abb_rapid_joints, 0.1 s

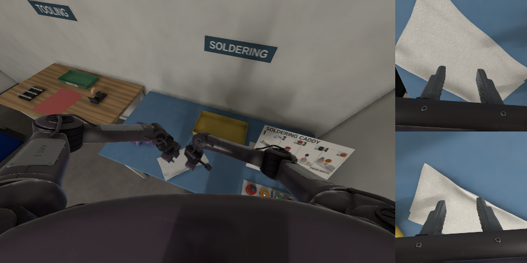R joints 40 11 -79 75 -66 -52 80, 388 14 86, 12 -2 -99, -83 54 -12, 46. L joints 67 33 -114 87 -45 -17 18, 426 137 86, 7 -9 -99, 84 -53 10, 46. Torso joints 947. Base. Head 0 57. Camera 126 1 845, 54 0 -84, 0 -100 0
T_ROB_R: MoveAbsJ [40.1,11.1,-79.1,75.0,-66.2,-52.5,79.6], vmax, fine, tool0;
T_ROB_R: g_MoveTo 45.9;
T_ROB_L: MoveAbsJ [67.3,33.1,-114.2,87.0,-45.2,-17.0,18.1], vmax, fine, tool0;
T_ROB_L: g_MoveTo 46.1;
Set_torso [947.5];
Set_base [0.0,0.0,0.0];
Set_head [0.1,57.3];

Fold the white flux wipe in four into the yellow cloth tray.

T_ROB_R: MoveAbsJ [38.4,8.8,-76.1,73.0,-67.5,-53.6,87.3], vmax, fine, tool0;
T_ROB_L: MoveAbsJ [69.2,28.8,-115.2,81.0,-47.2,-10.8,9.9], vmax, fine, tool0;
Set_base [0.0,-0.1,0.0];
